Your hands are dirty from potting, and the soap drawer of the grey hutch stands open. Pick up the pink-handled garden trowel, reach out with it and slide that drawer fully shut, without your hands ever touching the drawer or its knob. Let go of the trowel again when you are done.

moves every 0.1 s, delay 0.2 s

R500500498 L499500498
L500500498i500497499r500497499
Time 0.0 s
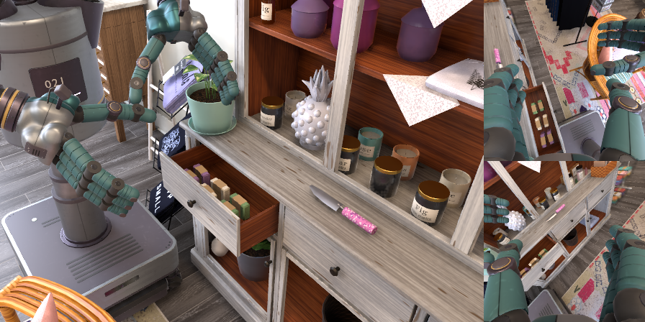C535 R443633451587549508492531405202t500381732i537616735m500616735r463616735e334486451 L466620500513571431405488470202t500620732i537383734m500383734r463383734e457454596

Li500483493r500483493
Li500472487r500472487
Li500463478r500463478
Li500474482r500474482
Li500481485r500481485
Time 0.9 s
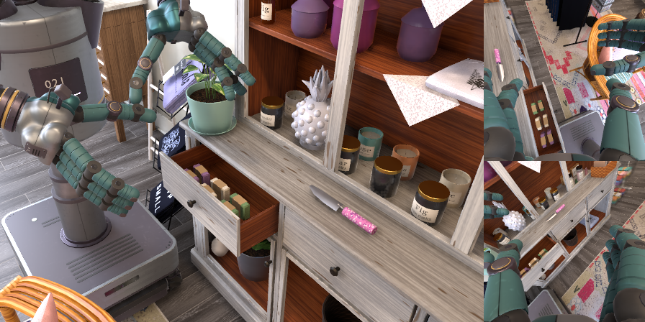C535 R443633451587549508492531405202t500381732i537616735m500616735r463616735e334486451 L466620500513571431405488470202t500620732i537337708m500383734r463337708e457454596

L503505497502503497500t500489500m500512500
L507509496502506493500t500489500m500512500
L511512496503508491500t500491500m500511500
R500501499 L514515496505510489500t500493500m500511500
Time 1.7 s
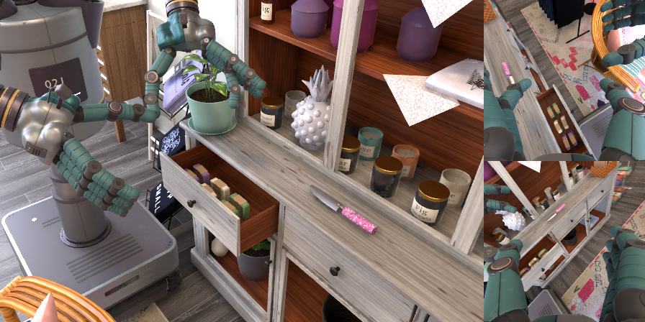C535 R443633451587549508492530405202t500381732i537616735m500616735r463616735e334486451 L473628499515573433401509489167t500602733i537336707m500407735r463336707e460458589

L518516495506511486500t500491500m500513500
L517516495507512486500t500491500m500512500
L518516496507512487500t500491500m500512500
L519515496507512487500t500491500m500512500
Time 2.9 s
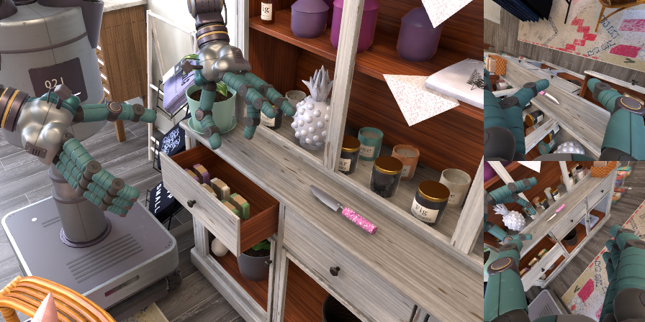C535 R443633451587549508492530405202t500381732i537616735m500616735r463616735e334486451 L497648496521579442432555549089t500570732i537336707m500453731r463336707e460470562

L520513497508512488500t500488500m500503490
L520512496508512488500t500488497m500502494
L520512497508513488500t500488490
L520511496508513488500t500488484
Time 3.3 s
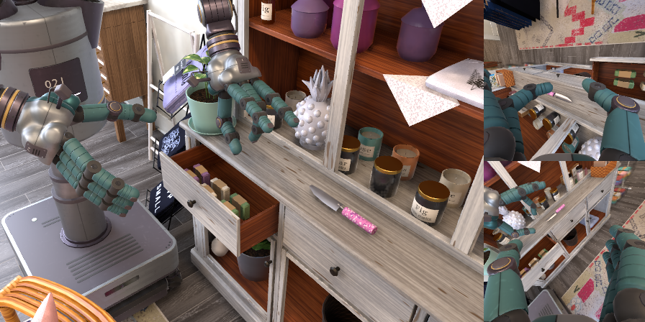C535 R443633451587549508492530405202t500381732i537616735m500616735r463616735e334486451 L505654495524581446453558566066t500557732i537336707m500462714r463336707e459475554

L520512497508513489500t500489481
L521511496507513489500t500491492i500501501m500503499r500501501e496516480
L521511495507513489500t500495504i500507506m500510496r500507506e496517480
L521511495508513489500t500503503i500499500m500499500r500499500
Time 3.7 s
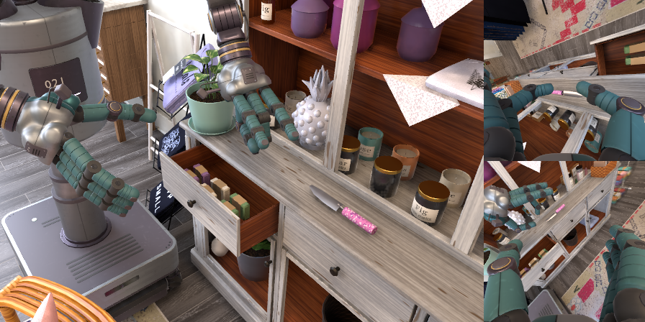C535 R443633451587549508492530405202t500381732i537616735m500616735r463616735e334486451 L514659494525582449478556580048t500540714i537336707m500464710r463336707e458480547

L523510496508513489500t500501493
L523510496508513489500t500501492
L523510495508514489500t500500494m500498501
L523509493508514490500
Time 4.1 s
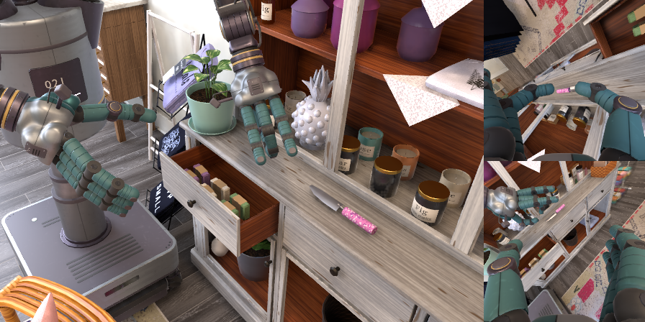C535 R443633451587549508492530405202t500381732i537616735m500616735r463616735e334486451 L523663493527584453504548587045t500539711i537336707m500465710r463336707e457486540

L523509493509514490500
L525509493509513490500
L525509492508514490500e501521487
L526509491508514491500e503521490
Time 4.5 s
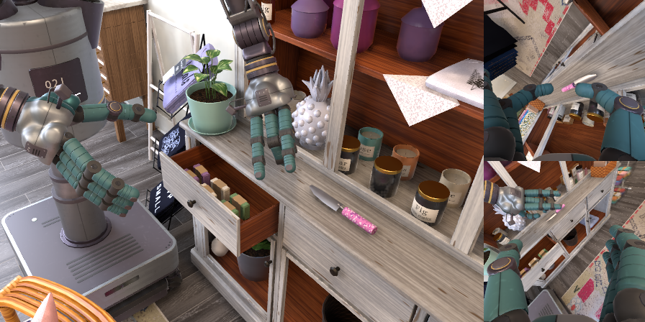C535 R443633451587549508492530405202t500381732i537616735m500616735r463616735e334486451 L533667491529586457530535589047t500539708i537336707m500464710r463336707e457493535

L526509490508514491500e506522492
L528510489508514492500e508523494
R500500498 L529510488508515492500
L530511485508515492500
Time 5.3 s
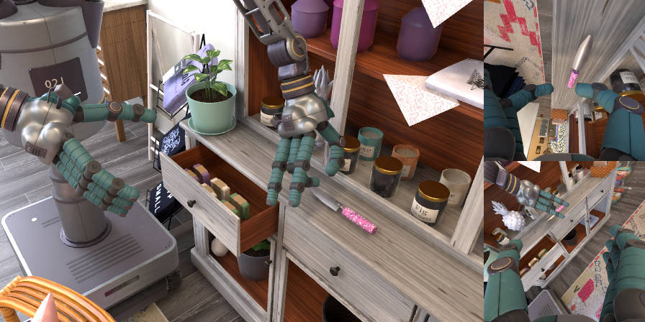C535 R443633451587549508492530405202t500381732i537616735m500616735r463616735e334486451 L557676483530589465571504570047t500539708i537336707m500464710r463336707e461511528

L513504487502504497500
L507502493500501497500
hold
hold
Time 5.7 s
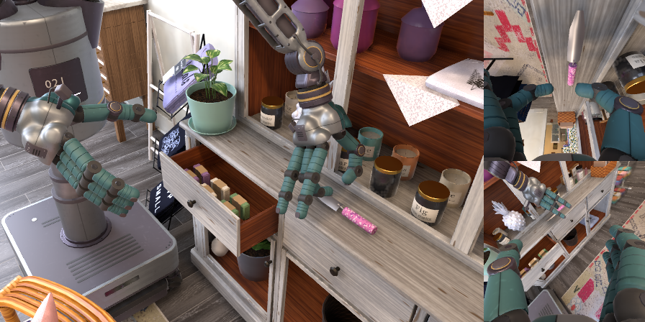C535 R443633451587549508492530405202t500381732i537616735m500616735r463616735e334486451 L565679477529590467578497562047t500539708i537336707m500464710r463336707e460523524

hold
hold
hold
L499501498
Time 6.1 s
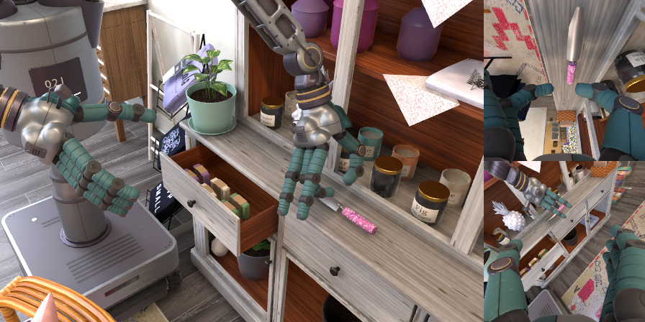C535 R443633451587549508492531405202t500381732i537616735m500616735r463616735e334486451 L565679477531589467578496562047t500539708i537336707m500464710r463336707e461523524

L499501497
hold
hold
hold
L502503499500500501500
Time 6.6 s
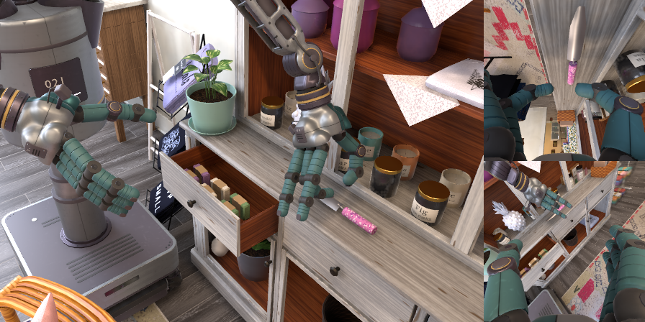C535 R443633451587549508492531405202t500381732i537616735m500616735r463616735e334486451 L565679477531589467578496562047t500539708i537336707m500464710r463336707e460523524

L505508498500500502500
L511516497500501503500
L516521495500501503500
L519527495500500504500
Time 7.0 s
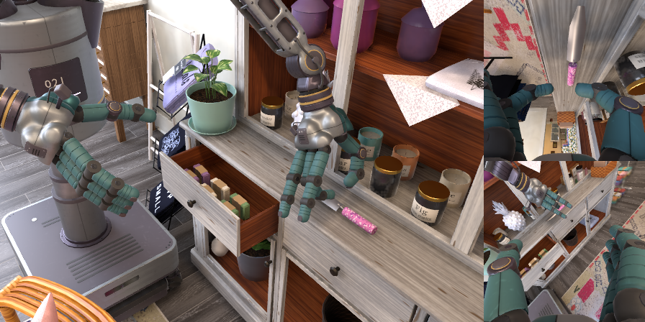C535 R442633451587549508492530405202t500381732i537616735m500616735r463616735e334486451 L566681476529590466578498562047t500539708i537336707m500464710r463336707e461525524

L518530493500500504500t500498500m500502500
L514529494t500499500i500502501m500503499r500502501
L510526494499500500500i500501500m500502500r500500499
L506521494498500499500t500499500i500499499r500499499
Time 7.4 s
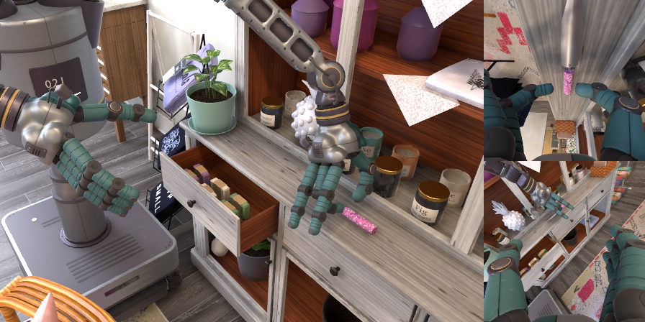C535 R443633451587549508492530405202t500381732i537616735m500616735r463616735e334486451 L573692475522592468579503562045t500538708i537336707m500465710r463336707e466543526

L504517495t500497500i500498499m500502500r500498499
L502512497t500495500m500505500
L501508498
L500505499t500496500m500504500
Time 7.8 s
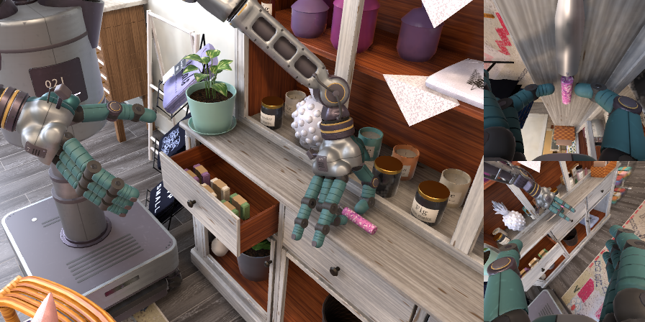C535 R443633451587549508492530405202t500381732i537616735m500616735r463616735e334486451 L575701473522592467579504562041t500536708i537335706m500467710r463335706e469556529

Lm500504500
Lt500498501m500504501
Lt500497501m500504501
Lt500497501m500505500
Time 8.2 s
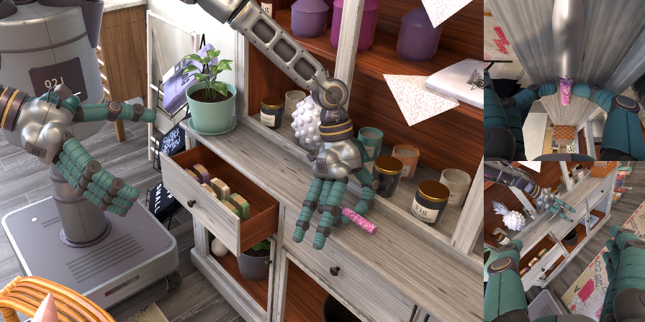C535 R442633451587549508492531405202t500381732i537616735m500616735r463616735e334486451 L576701473523591467579503562032t500532707i537336707m500472710r463335706e469558530

Lt500497501m500505500
Lt500497501m500505500
L498503498t500497501m500499500
L498501498t500499499m500505497r500501501
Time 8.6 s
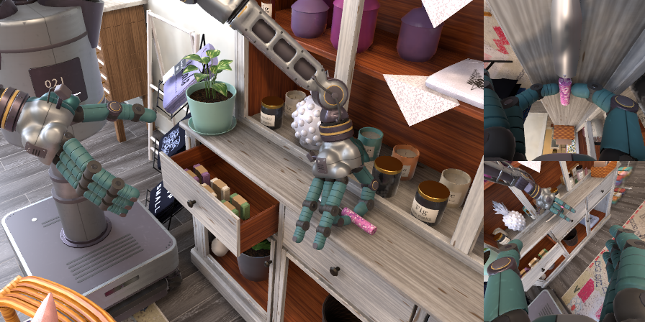C535 R443633451587549508492531405202t500381732i537616735m500616735r463616735e334486451 L576701473523591467579503562024t500530707i537336707m500478711r463335706e469557530

L498498499t500493496i500505504m500515492r500505504
L499491499t500488493i500510508m500524486r500510508
L499483499t500489495i500510508m500519490r500510508
L495476499i500510508r500510508
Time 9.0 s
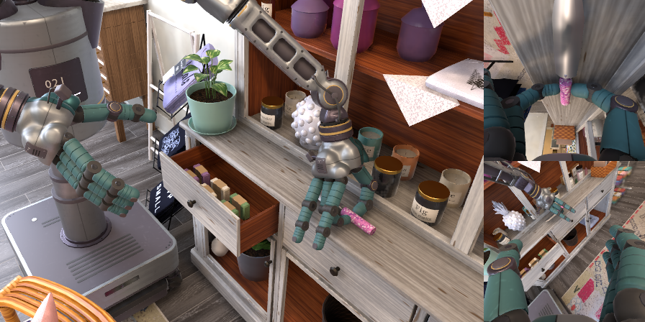C535 R443633451587549508492531405202t500381732i537616735m500616735r463616735e334486451 L575701473523591466579503562020t500528707i537339709m500480710r463339710e469557529

L492475499t500488494i500510507m500520489r500510507
L491477499t500486492i500511507m500522487r500511507
L491481499i500511507r500511507
L494486499t500484492i500511507m500525487r500511507
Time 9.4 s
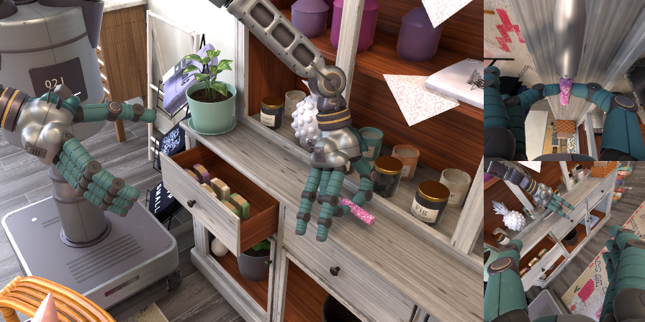C535 R443633451587549508492531405202t500381732i537616735m500616735r463616735e334486451 L573692473523591466579503562019t500528707i537352719m500481709r463352719e467547527

L496491499i500511506r500511506
Lt500484492i500511506r500511506
Li500510505r500509505
Li500508504r500508504
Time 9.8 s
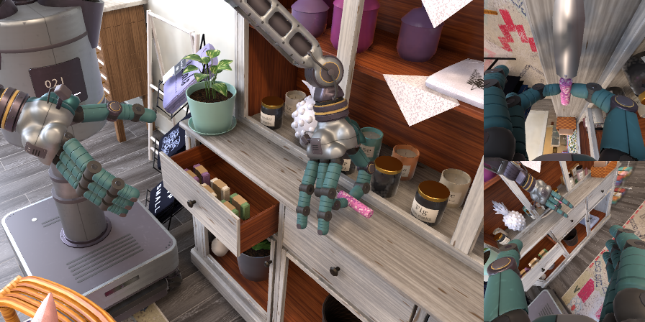C535 R443633451587549508492531405202t500381732i537616735m500616735r463616735e334486451 L571687473523591466579503562018t500528707i537366728m500481710r463366728e465540525

hold
L498500499
L494499499500502500500
L487499498500503500500
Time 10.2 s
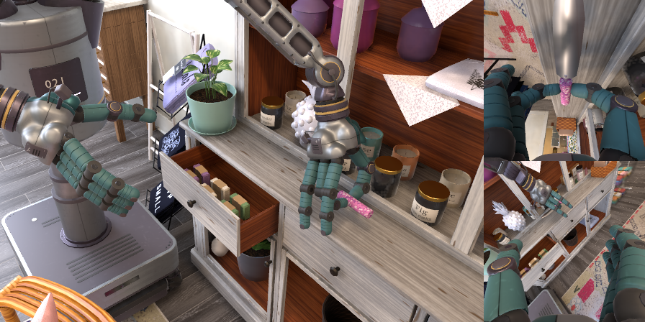C535 R443633451587549508492531405202t500381732i537616735m500616735r463616735e334486451 L571687473523591466579503562018t500528707i537375732m500481710r463375732e465540525

L475499497500506500500
L464499495500510500500
L453500494500514499500
L447501494500516499500
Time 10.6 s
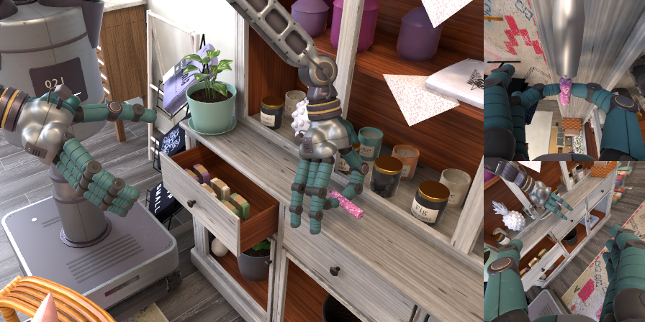C535 R443633451587549508492531405202t500381732i537616735m500616735r463616735e334486451 L564687473521591464583503556018t500528707i537375732m500481710r463375732e464536525

L444502493500518499500
L445502493500519499500
L446504493499519500500
L448505493499519500500
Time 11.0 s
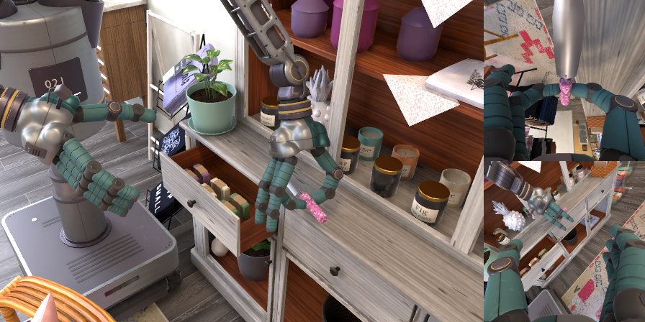C535 R443633451587549508492531405202t500381732i537616735m500616735r463616735e334486451 L542687470516590460594500535018t500528707i537375732m500481710r463375732e461523525

L450505493499520499500
L450505492498520498500
L451506492498519498500e499498500
L452507493498519497500e496500497
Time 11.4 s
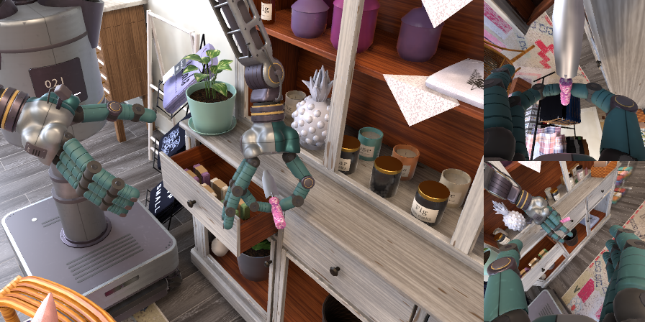C535 R443633451587549508492531405202t500381732i537616735m500616735r463616735e334486451 L520689468507589455600496508018t500528707i537375732m500481710r463375732e461516526

L451509493498519497500e494502494
L452509493498519496500
L451510493498518496500
L451511493499518495500
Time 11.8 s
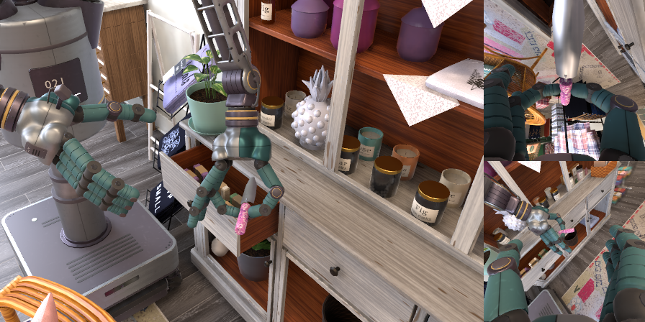C535 R443633451587549508492531405202t500381732i537616735m500616735r463616735e334486451 L500692465500588452598490482018t500528707i537375732m500481710r463375732e458514525

L450512494499518495500
L449513493498518495500
L448517494498518494500e473513478
L447519495499517494500
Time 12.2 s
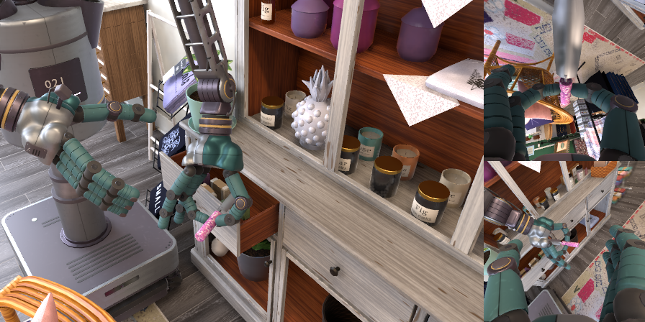C535 R443633451587549508492531405202t500381732i537616735m500616735r463616735e334486451 L479696462495587451588481457018t500528707i537375732m500481710r463375732e451515518

L447522495499517494500
L450525498499515493500
L455530503500513494500
L463532508500510496500
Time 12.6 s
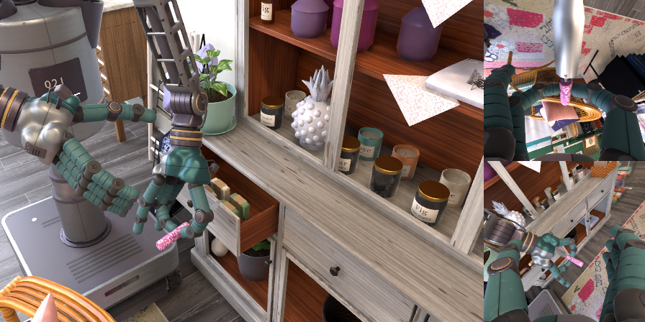C535 R442633451587549508492531405202t500381732i537616735m500616735r463616735e334486451 L457704460490586450573472437018t500528707i537375732m500481710r463375732e437521508

L484527514500505498500
L503519518
L516509518
L518504516
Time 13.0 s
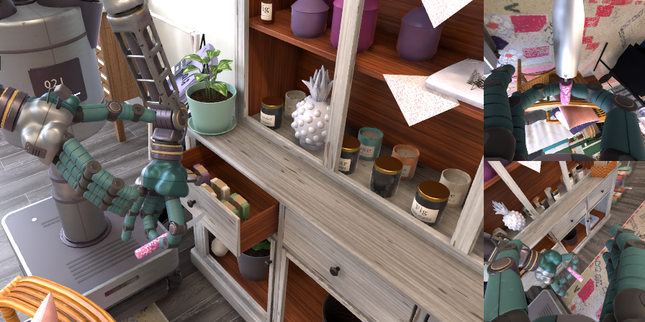C535 R442633451587549508492531405202t500381732i537616735m500616735r463616735e334486451 L446716465490587451563468430018t500528707i537375732m500481710r463375732e426532501

L519500513t500483491i500501500m500524487
L518500512
L519500514
L521500516
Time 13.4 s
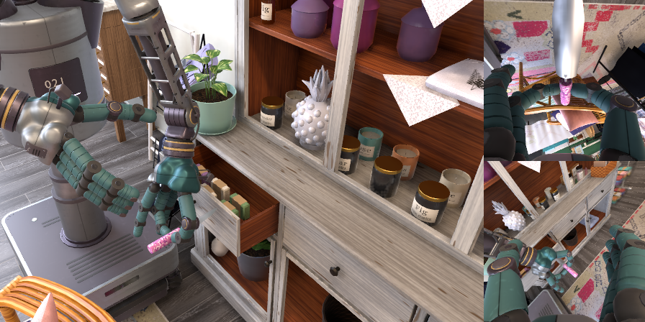C535 R443633451587549508492530405202t500381732i537616735m500616735r463616735e334486451 L453718472490587451563468430018t500527707i537376732m500481710r463375732e432535503

L527500521
L530500523e520506510
L531500524500500500500e521506511
L531500524e525506514
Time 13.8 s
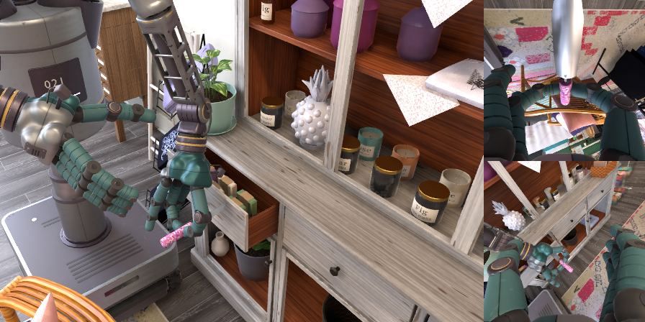C535 R442633451587549508492531405202t500381732i537616735m500616735r463616735e334486451 L461718478490587451563468429018t500527707i537376732m500481710r463375732e438536506

L531500524e527505516
L531500524
L527499521
L523499517
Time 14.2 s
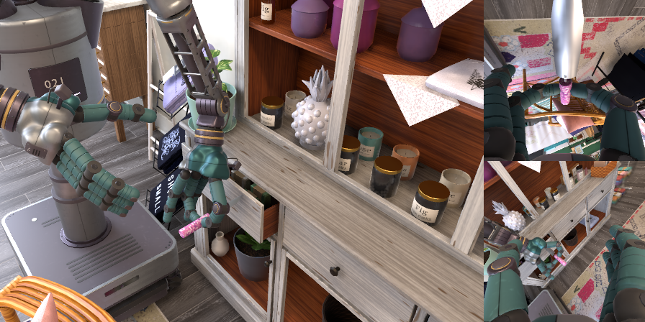C535 R443633451587549508492531405202t500381732i537616735m500616735r463616735e334486451 L473718487489587451563468429018t500527707i537376732m500481710r463375732e446538510

L517500513
L513500510
L510500508
L510500507
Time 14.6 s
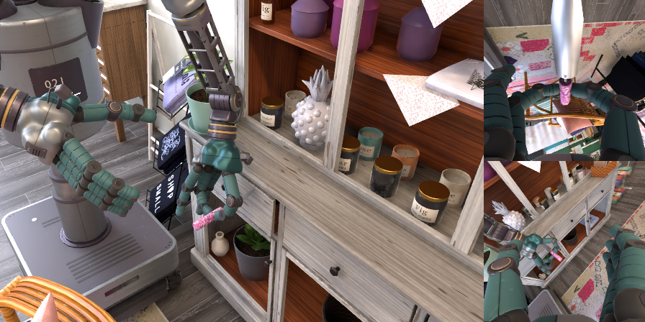C535 R443633451587549508492531405202t500381732i537616735m500616735r463616735e334486451 L481718493489586451563468429018t500527707i537376732m500481710r463375732e452539515

hold
hold
L502499501
hold
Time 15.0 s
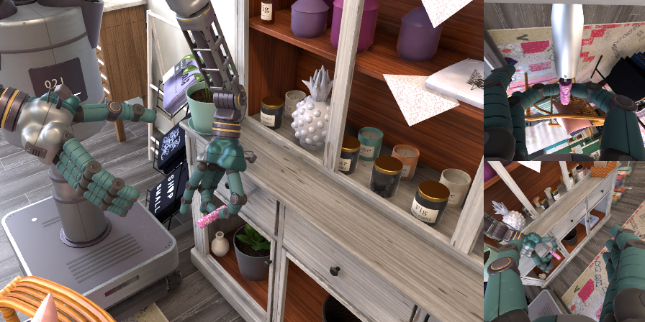C535 R443633451587549508492531405202t500381732i537616735m500616735r463616735e334486451 L483718495489586451563468429018t500527707i537376732m500481710r463375732e454540516

hold
L503500502
L504500503
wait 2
L500499499
L496496494
L490489483500497501500
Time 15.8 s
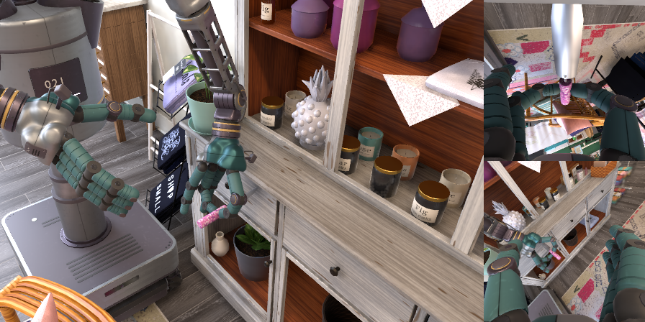C535 R442633451587549508492531405202t500381732i537616735m500616735r463616735e334486451 L483718495489587451563468429018t500527707i537376732m500481710r463375732e454540516

L486480472500494502500
L495469466501489504500
L509461468502485506500
L524461474502483507500e504465510
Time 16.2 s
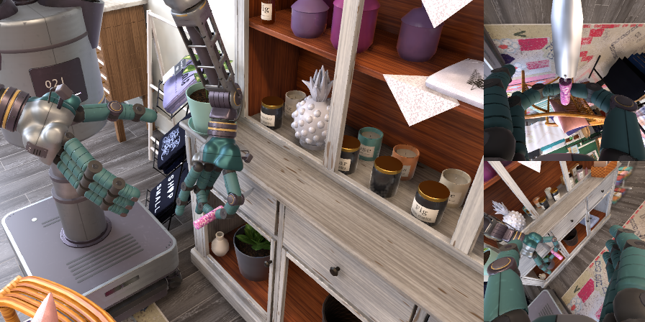C535 R443633451587549508492531405202t500381732i537616735m500616735r463616735e334486451 L480714490491586450566468432018t500527707i537376732m500480710r463375732e451535515

L533467480501483507500
L540474486501483507500
L543478490501482506500
L542481493501482505500
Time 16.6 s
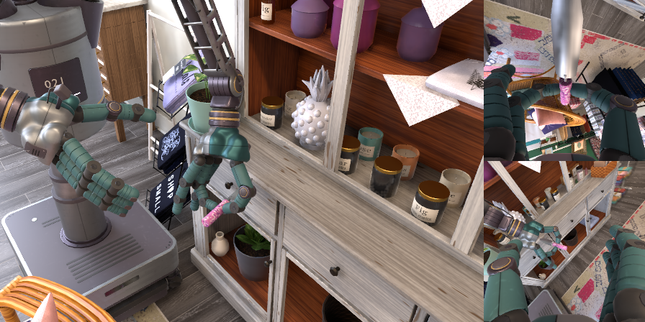C535 R442633451587549508492531405202t500381732i537616735m500616735r463616735e334486451 L488699479495587451583476450018t500527707i537376732m500480710r463375732e451520517

L541484494500482505500
L542486495500482504500
L542488497501482504500e510499509
L542490497501482504500e508503506
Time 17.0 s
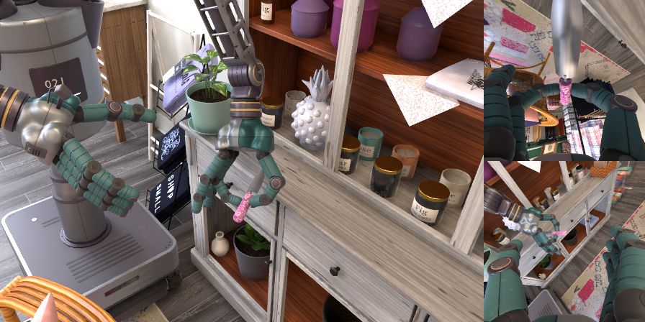C535 R443633451587549508492531405202t500381732i537616735m500616735r463616735e334486451 L506691476500587451595485473018t500527707i537376732m500480710r463375732e456515523

L542491497501481504500
L543493497502481504500
L543493497502481503500
L544495497501481503500
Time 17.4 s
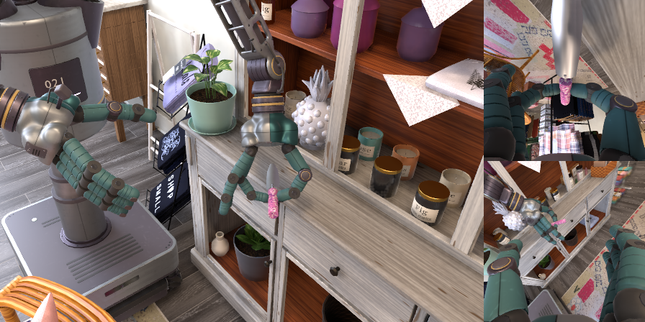C535 R443633451587549508492530405202t500381732i537616735m500616735r463616735e334486451 L523687476506588453600493499018t500527707i537376732m500480710r463375732e460515526

L545496497501481502500
L547498497501481502500
L548500496501481502500
L550505496500481501500
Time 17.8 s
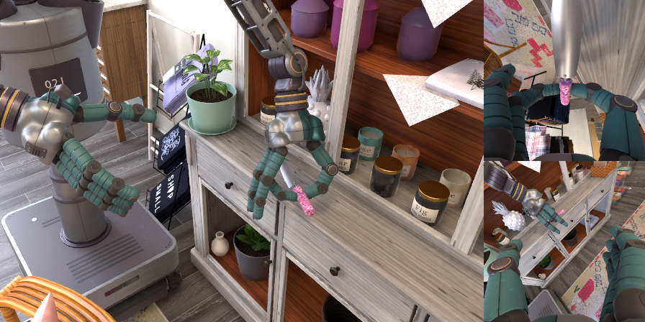C535 R443633451587549508492530405202t500381732i537616735m500616735r463616735e334486451 L542685475512590458597499526018t500527707i537376732m500480710r463375732e462521526

L550510494500481501500
L544516494500484500500
L535521494500487499500
L524524495499492498500
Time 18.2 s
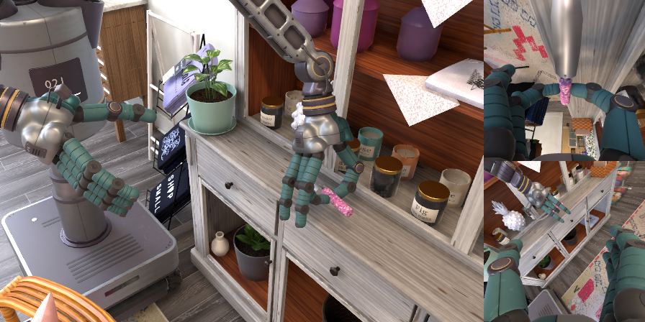C535 R443633451587549508492530405202t500381732i537616735m500616735r463616735e334486451 L563687475517592464586504551018t500527707i537376732m500480710r463375732e464535525

L515524495
L508520497498499497500
L503515497
L501510498
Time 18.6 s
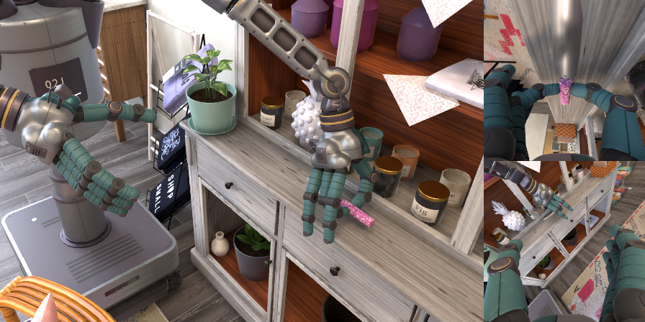C535 R443633451587549508492530405202t500381732i537616735m500616735r463616735e334486451 L574696473520592467579504561018t500527707i537376732m500480710r463375732e467553527

L501507498
L500505499
hold
hold
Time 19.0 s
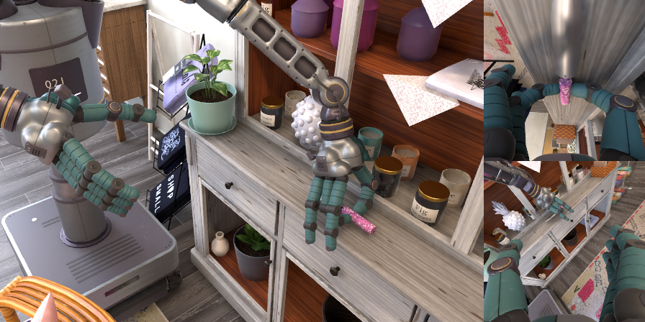C535 R443633451587549508492531405202t500381732i537616735m500616735r463616735e334486451 L575701473522591466579504561018t500527707i537376732m500480710r463375732e468557529

hold
hold
Lt500487493m500519491
Lt500496498m500507498
Lt500501500m500501500
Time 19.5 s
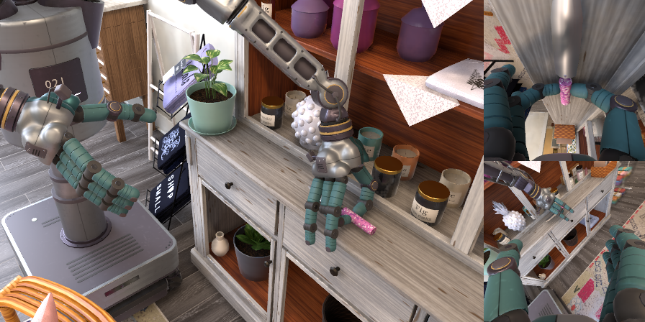C535 R443633451587549508492531405202t500381732i537616735m500616735r463616735e334486451 L575701473522591466579504561018t500527707i537376732m500480710r463375732e468557529

Lt500501500m500500499
Lt500502500m500499499
Lt500502500m500498499
Lt500505500i500493497m500494499r500493497
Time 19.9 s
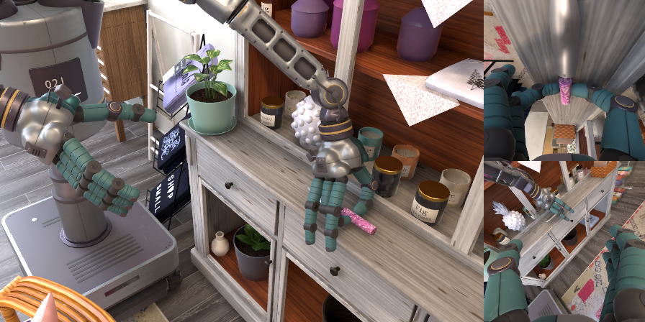C535 R443633451587549508492531405202t500381732i537616735m500616735r463616735e334486451 L575701473522591466579504561022t500529708i537376732m500479712r463375732e468557529

Lt500512501i500479489m500486499r500478488
Lt500511503i500478488m500487500r500478487
Lt500507501i500478486r500479486
L500500499t500504501i500481486m500497500r500481486
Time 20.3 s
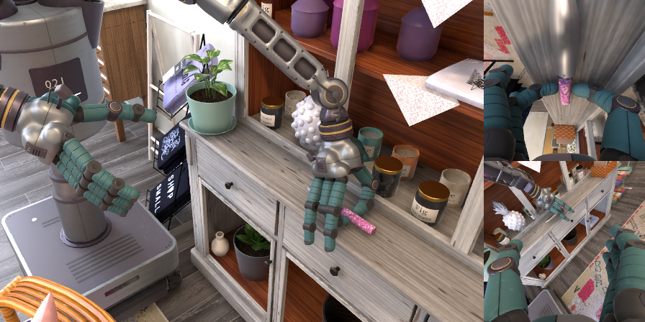C535 R443633451587549508492531405202t500381732i537616735m500616735r463616735e334486451 L575701473522591466579504561033t500534707i537368728m500472711r463367728e468557529

L499497500i500484488r500485488
L498491500i500490492r500490492
L496480501t500499500i500495496
L493470501t500500503m500497505
